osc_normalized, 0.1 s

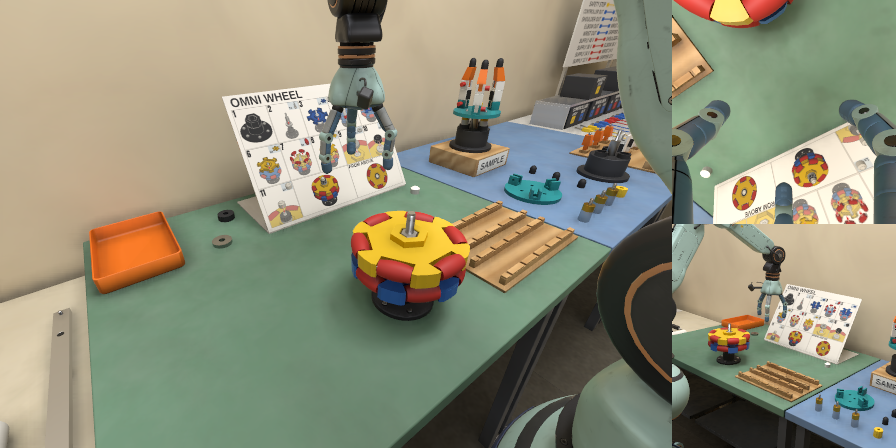R 421 -180 179, 0 0 -100, 94 34 0, 106, tips 0 -61 150, 53 31 151, -53 30 150. Base. Camera 41 247 376, 61 -60 -51, -71 -71 -2

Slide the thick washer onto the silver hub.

[0.000, 0.000, 0.000, 0.000, 0.000, 0.000, -1.00, 0.000, 0.000, 0.000, 0.000, 0.000, 0.000, 0.000, 0.000, 0.000, 0.000, 0.000, 0.000]
